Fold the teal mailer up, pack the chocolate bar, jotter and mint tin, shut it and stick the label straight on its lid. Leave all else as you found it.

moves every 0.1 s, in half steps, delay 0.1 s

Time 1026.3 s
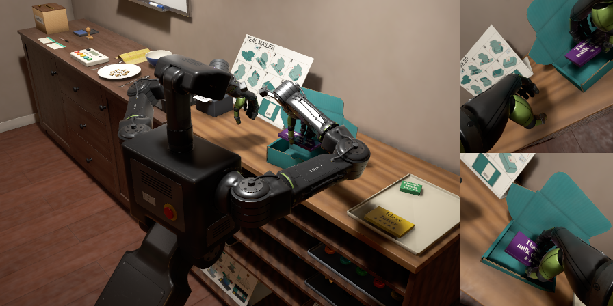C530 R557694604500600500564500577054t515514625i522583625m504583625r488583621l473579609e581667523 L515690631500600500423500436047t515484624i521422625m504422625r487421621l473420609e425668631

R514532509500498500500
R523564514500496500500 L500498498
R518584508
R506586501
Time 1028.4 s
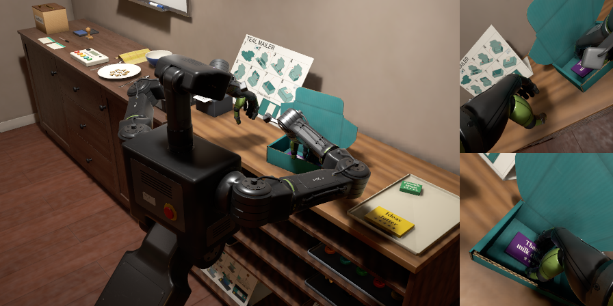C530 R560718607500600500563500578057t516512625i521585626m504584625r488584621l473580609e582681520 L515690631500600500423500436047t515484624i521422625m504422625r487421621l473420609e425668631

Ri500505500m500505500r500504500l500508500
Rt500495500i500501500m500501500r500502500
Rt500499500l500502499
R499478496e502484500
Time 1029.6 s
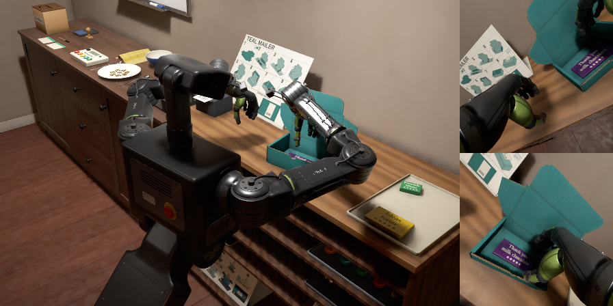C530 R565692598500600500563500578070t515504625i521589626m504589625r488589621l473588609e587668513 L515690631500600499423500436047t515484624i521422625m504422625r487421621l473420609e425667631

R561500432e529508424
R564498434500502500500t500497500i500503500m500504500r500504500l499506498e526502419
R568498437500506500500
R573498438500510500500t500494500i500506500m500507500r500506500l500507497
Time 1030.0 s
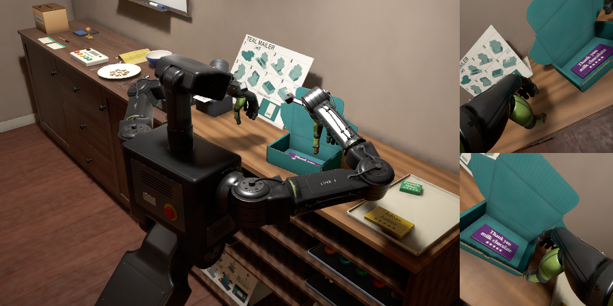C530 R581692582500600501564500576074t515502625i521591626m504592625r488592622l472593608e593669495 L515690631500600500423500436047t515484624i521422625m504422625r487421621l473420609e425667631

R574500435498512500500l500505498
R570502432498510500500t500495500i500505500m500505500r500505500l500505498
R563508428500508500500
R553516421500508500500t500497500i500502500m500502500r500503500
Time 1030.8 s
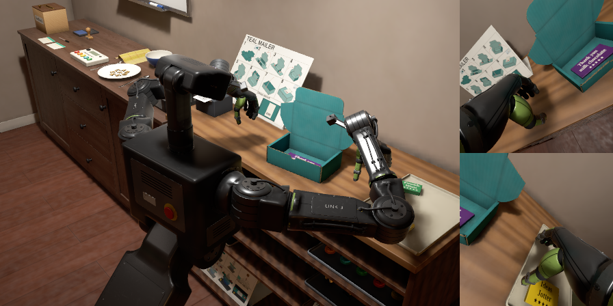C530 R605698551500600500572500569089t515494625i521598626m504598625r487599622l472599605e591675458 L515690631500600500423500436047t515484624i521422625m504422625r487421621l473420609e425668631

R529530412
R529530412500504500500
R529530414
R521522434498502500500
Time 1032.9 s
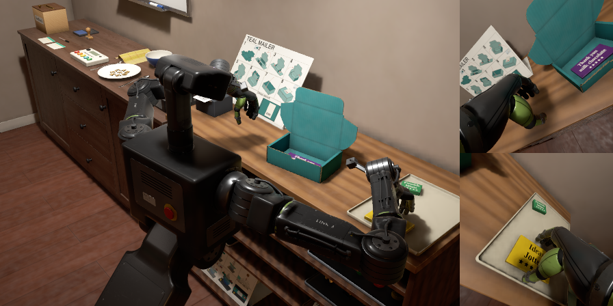C530 R614717527500600500575500566086t515497625i521598626m504598625r488599622l472599605e580674435 L515690631500600500423500436047t515484624i521422625m504422625r487421621l473420609e425668631

R498512498500500500500t500509500i500490500m500488500r500488500l500490504
Rt500511500
R497510496t500512500i500491499m500490500r500490500l500491503
Rt500504501i500503500m499500500
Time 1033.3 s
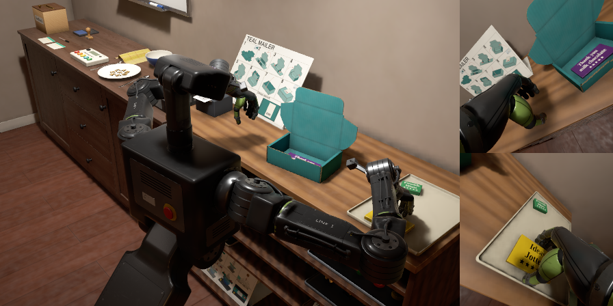C530 R614717527499600499575502566076t515498624i521589626m504587625r488588622l472590609e581674435 L515690631500600500423500436047t515484624i521422625m504422625r487421621l473420609e425668631

Rt501511501i500499500m500498500r500498500l500498500
Rt501510501i500498500l500498500
Rt501512501i500495500m500497500
Rt500512500m500496499
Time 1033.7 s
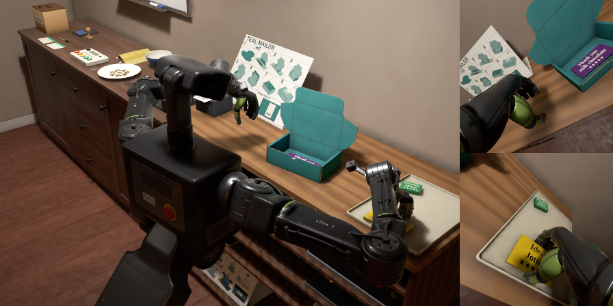C530 R614718526499600500575501566071t515502624i521588626m504587626r488586622l473586609e580674435 L515690631500600500423500436047t515484624i521422625m504422625r487421621l473420609e425668631

Rt500513500i500497500r500498500
Rt500513500i500496500
Rt500514500i500495500m500495499
R498486500t500516500m500495500r500497500
R498466500
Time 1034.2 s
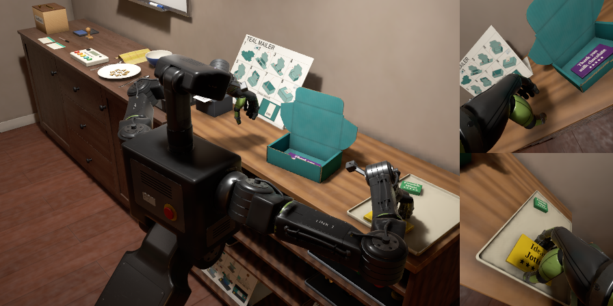C530 R614717526499600500575501566070t515503624i521588626m504587625r487587622l473585609e580674435 L515690631500600500423500436047t515484624i521422625m504422625r487421621l473420609e425668631

R489442506
R470418514
R461416537500498500500
R461436567500492500500t499515500i500494500m500494499e539498569 Le500500498
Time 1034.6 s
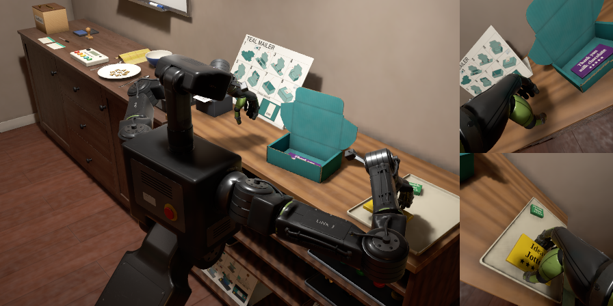C530 R609702530500600500575500567070t516503624i521588626m504587626r487587622l473585609e583673440 L515690630500600500423500436047t515484624i521422625m504422625r487421621l473420609e425668631

R465458589500488500500
R469470598500488500500
R468478603500488500500
R466478601500488500500
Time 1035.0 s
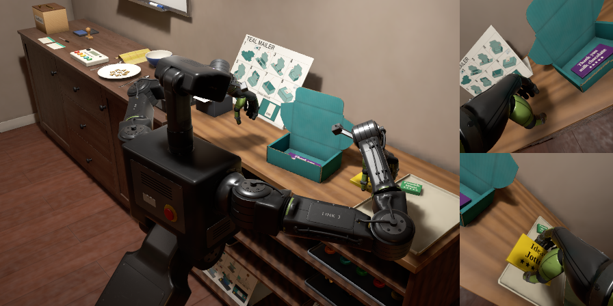C530 R603696549499600500569501572070t515503624i521588626m504587625r487587622l473585609e592673461 L515690631500600500423500436047t515484624i521422625m504422625r487421621l473420609e425667631

R461480596500490500500
R452486594502492498500
R443490590502494498500t498515500
R433494581500496500500e494488591
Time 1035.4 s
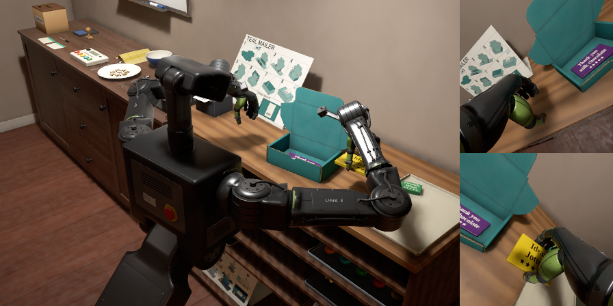C530 R594693570500600500564500577070t515503624i521588626m504587625r487587622l473585609e594672484 L515690631500600500423500436047t515484624i521422625m504422625r487421621l473420609e425667631

R426498577e489486586
R421502572
R421504570502500500500
R421502570
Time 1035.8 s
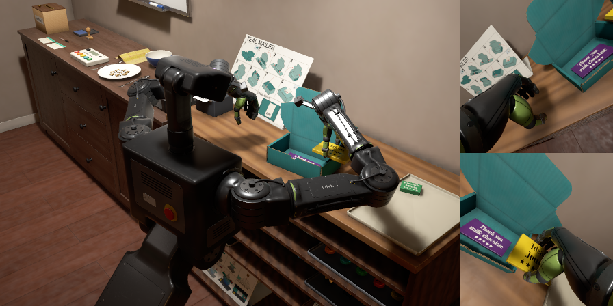C530 R575693589500600499563501578070t515503624i521587625m504587625r487587622l473585609e590670503 L515690631500600500423500436047t515484624i521422625m504422625r487421621l473420609e425668631

R421502570
R421502570
R440500553
R472498522
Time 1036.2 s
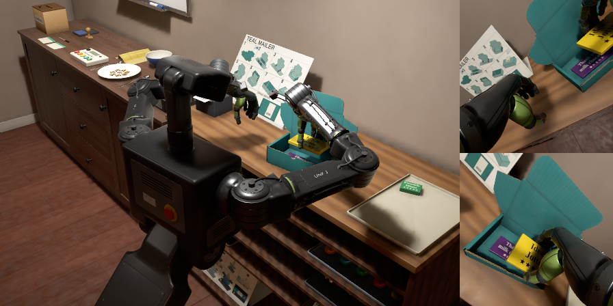C530 R560694603500600499563501578070t515503624i521587625m504587625r487587622l473585609e582669521 L515690631500600500423500436047t515484624i521422625m504422625r487421621l473420609e425668631

R496498501
hold
hold
hold
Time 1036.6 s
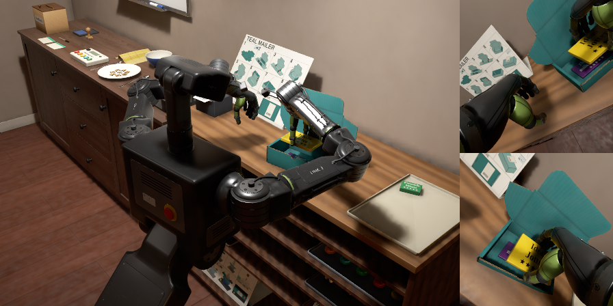C530 R558694604500600500563500578070t515503624i521587625m504587625r487587622l473585609e582669522 L515690631500600500423500436047t515484624i521422625m504422625r487421621l473420609e425668631

hold
hold
R501498496
hold
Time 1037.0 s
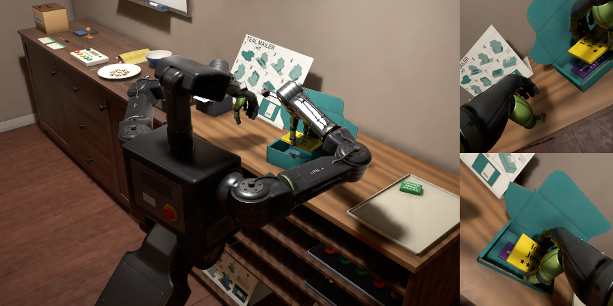C530 R558694605500600500563500578070t515503624i521587625m504587625r487587622l473585609e582669522 L515690631500600500423500436047t515484624i521422625m504422625r487421621l473420609e425668631

hold
hold
R507528505e503510495
R513560512
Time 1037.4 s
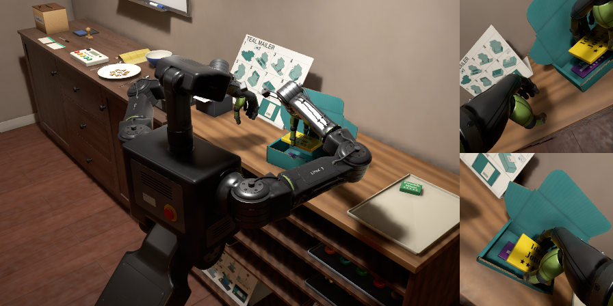C530 R559697605500600500563500578070t515503624i521587625m504587625r487587622l473585609e582670521 L515690631500600500423500436047t515484624i521422625m504422625r487421621l473420609e425668631

R510574508
R502570502
R500556498
R499538496
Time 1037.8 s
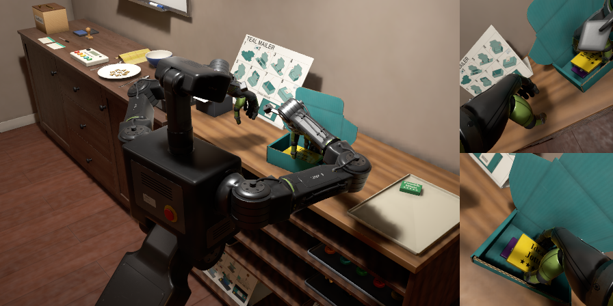C530 R560713607500600500563500578070t515503624i521587625m504587625r487587622l473585609e582678521 L515690631500600500423500436047t515484624i521422625m504422625r487421621l473420609e425668631

R499518496
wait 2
Rt499511500i500496500m501496499r501498500
Rt500504500i500499500m500499500r500499500
Rt500499500i500501500m500501500r500501500l500501500
Rt500497500i500503500m500503500r500503500l500503500
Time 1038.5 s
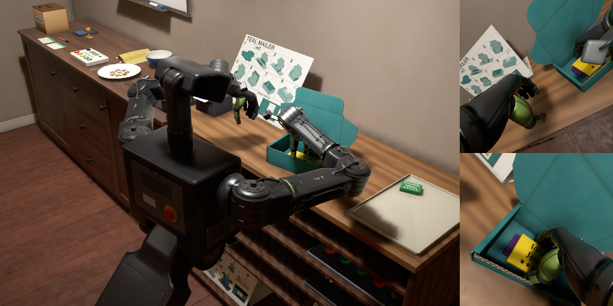C530 R560715607500600500563500578071t515502624i521588625m504588625r487587622l473585609e583680520 L515690631500600500423500436047t515484624i521422625m504422625r487421621l473420609e425668631

Rt500495500i500505500m500505500r500505500
Rt500494500i500507500m500508500r500509500l500508498
Rt500494500m500506500r500507500l500508497
Rt501495500l500507497
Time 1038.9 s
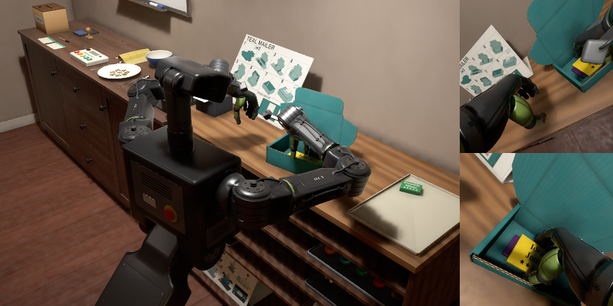C530 R560715607500600500563500578085t514496625i521596626m504596625r487596622l473593608e583680520 L515690631500600500423500436047t515484624i521422625m504422625r487421621l473420609e425668631

R499492496
R496454493
R496414489
R498398482t500499499
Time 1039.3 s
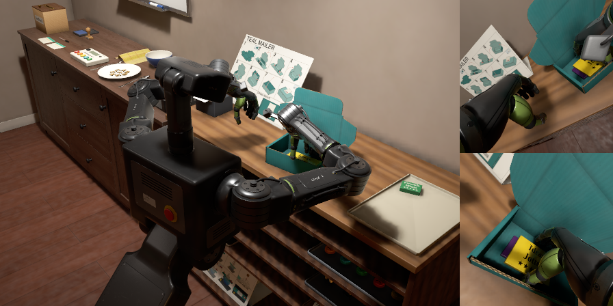C530 R560708606500600500563500578087t515495625i521596626m504596625r487597622l473595607e583675521 L515690631500600499423500436047t515484624i521422625m504422625r487421621l473420609e425668631

R506406470
R534440450t500503500e522472459
R559474430e536488427
R572492422
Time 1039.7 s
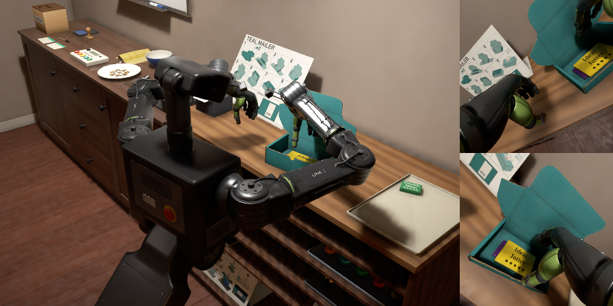C530 R566692596500600500563500578086t516496624i521596626m504597625r487597622l473595607e587669512 L515690631500600499423500436047t515484624i521422625m504422625r487421621l473420609e425668631

R572496422500498500500t499505500i500496500m500496500r500496500l499499500
R571498430500494500500t500504501i500498500m500499500
R570500436498488500500t500504500i500497500m500496500r500496500l499497501
R573500440498486500500t500504500i500496500m500495500r500495500
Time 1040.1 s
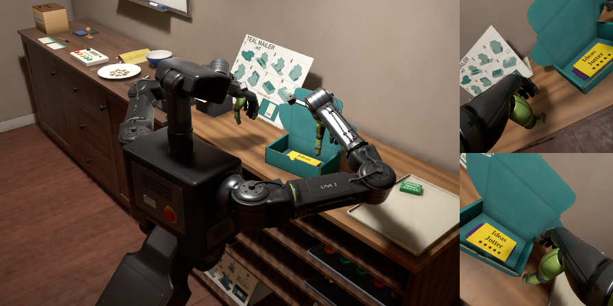C530 R581692582500600500560500580079t515500625i521594626m504594625r488593622l473591609e593672492 L515690631500600500423500436047t515484624i521422625m504422625r487421621l473420609e425668631

R576500441500486500500r500495500l499499500
R579506449500488500500t500503500i500496500m500495500r500495500
R581512459500490500500t500503500i500496500m500495500r500496500l499501499e501506445
R584518472500492500500t500503500i500496500
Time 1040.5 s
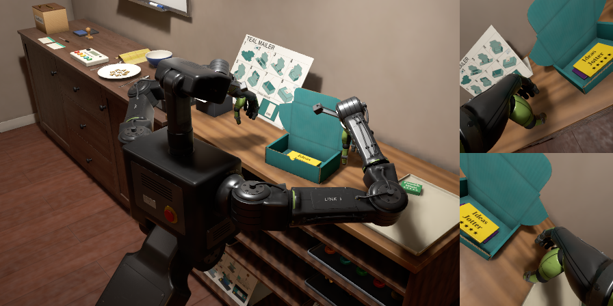C530 R598693570500600500552500586070t515504625i521589625m504588625r488587622l473586610e594674477 L515690631500600500423500436047t515484624i521422625m504422625r487421621l473420609e425668631

R587524484500494498500t500503500r500499500
R586530492500496498500t500501500
R587530496500496500500t500506500i500497500m500498500
R587532498t500501500i500499500m500499500
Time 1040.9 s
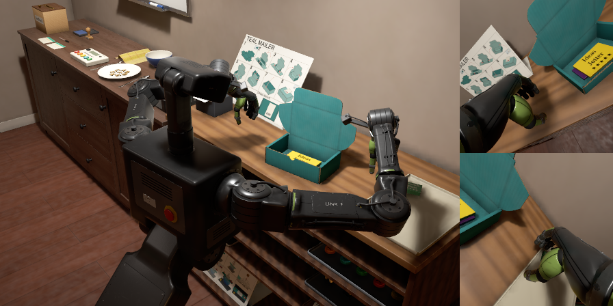C530 R620700567499600499547501588062t515508625i521585625m504585625r488586622l473585610e594677476 L515690631500600500423500436047t515484624i521422625m504422625r487421621l473420609e425668631

R585532498500498498500t500506500i500497500m500498500
R585532497500496498500t500499500i500501500m500501500
R579528498
R547516498502498498500
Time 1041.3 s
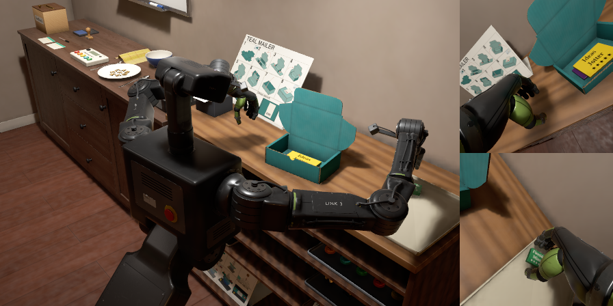C530 R638707567499600499545501589059t515510625i521584626m504584625r488586622l473585610e594679482 L515690631500600500423500436047t515484624i521422625m504422625r487421621l473420609e425668631

R512502500
hold
hold
hold
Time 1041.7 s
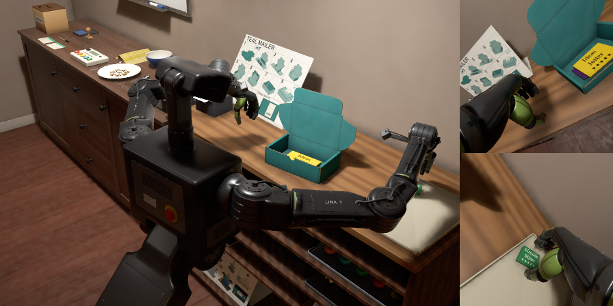C530 R641708567500600500544500590061t515509625i521585625m504585625r488586622l473585610e594679482 L515690631500600500423500436047t515484624i521422625m504422625r487421621l473420609e425668631

hold
R498498500
R496496503
hold
hold
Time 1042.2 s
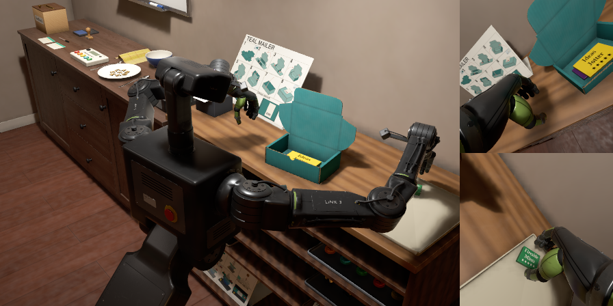C530 R641708568500600500545500590061t515509625i521585625m504585625r488586622l473585610e594679483 L515690631500600500423500436047t515484624i521422625m504422625r487421621l473420609e425668631

R498498498
hold
R500512500l499503499
R504534501l501498500
R504546501l499503499
R502540500
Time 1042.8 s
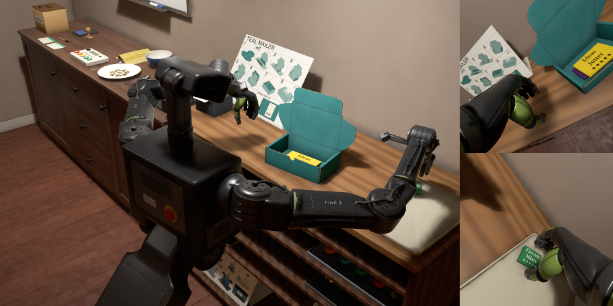C530 R642713568500600500545500590061t515509625i521585625m504585625r488586622l474582611e594682483 L515690631500600500423500436047t515484624i521422625m504422625r487421621l473420609e425668631

R498526498
hold
hold
hold
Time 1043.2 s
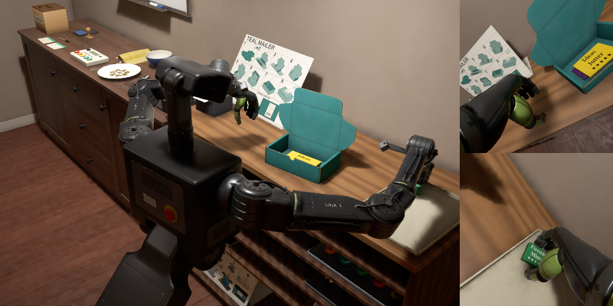C530 R642718568500600500545500590061t515509625i521585625m504585625r488586622l473584611e593684482 L515690631500600500423500436047t515484624i521422625m504422625r487421621l473420609e425668631

Rt500511500i500488500m500488500r500488500l499495499
hold
Rt500511500i500489500m500488500r500488500l500495498
Rt500499500m500498500r500495500l500494499
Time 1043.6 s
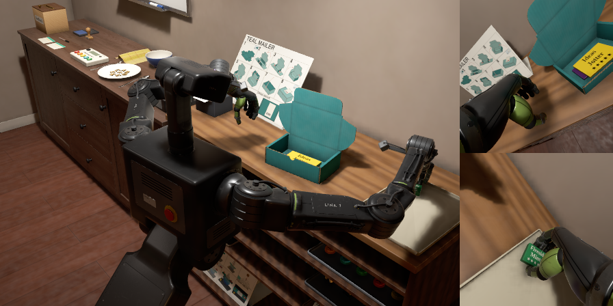C530 R642718568500600500545500589044t515517625i521576626m504575626r488575622l473578610e593684482 L515690631500600500423500436047t515484624i521422625m504422625r487421621l473420609e425668631

Rt500504499i500497499r500499500l500494500
Rt500511498i500496499m500499499r500499499l500495500
Rt500517497i500494499m500497499r500498499
Rt500514497m500496499r500498500
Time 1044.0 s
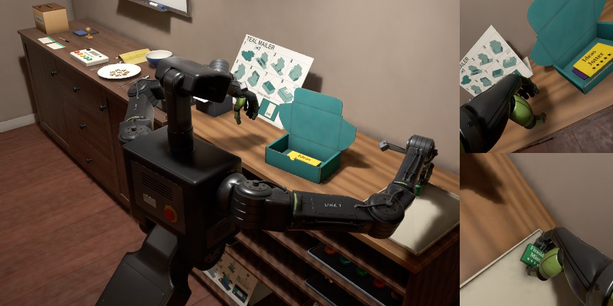C530 R642718568500600500545500590042t516518624i521575625m504575625r487574622l473572609e593684482 L515690631500600500423500436047t515484624i521422625m504422625r487421621l473420609e425668631

Rt500515498i500491499m500494499r500499500l500498500
Rr500498500
hold
hold
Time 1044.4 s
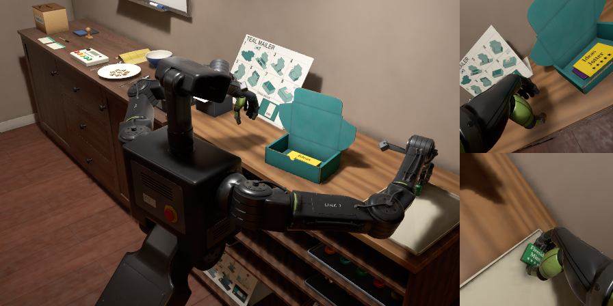C530 R642718568500600500545500589042t516518625i521575626m504574626r487574622l473570609e593684482 L515690631500600500423500436047t515484624i521422625m504422625r487421621l473420609e425668631

R498478500
R496454501e504472507
R476426503e504464501
R454414505500502500500
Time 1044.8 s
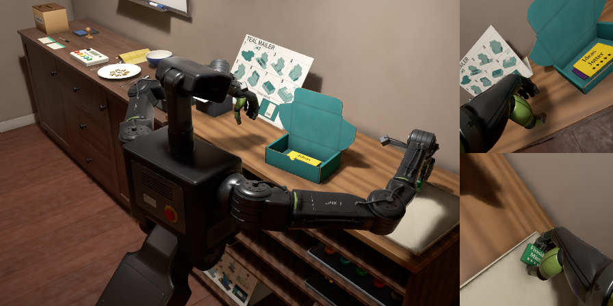C530 R639707568500600500545500589042t516518625i521574626m504574626r487574622l473570609e594679482 L515690631500600500423500436047t515484624i521422625m504422625r487421621l473420609e425668631

R429426505
R413446502
R404464500
R398472501t499515497r501498499
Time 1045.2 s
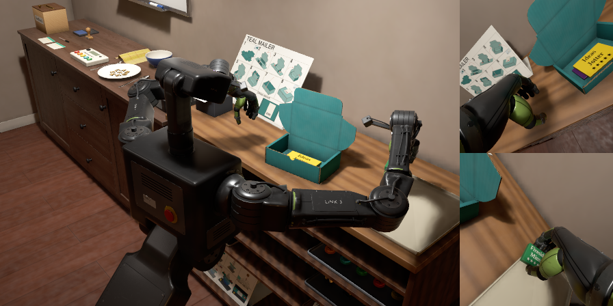C530 R623697569500600500545500589042t516518625i521574626m504574626r487574622l473570609e594676478 L515690631500600500423500436047t515484624i521422625m504422625r487421621l473420609e425668631

R396476503
R397478507
R398484519
R401488535e502490538
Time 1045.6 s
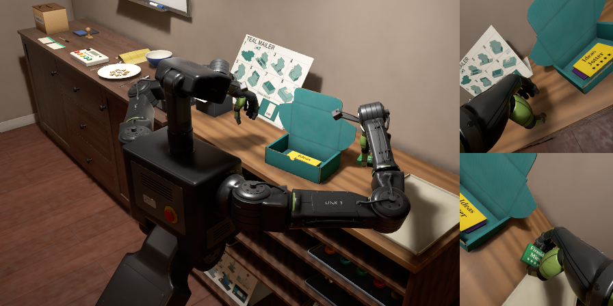C530 R600693571501600500545500589042t515518625i521574626m504574625r488574621l473570609e594675478 L515690631500600500423500436047t515484624i521422625m504422625r487421621l473420609e425668631

R408494550e498486558
R415498561e495492573
R418502566e490496580
R420502568e486492579
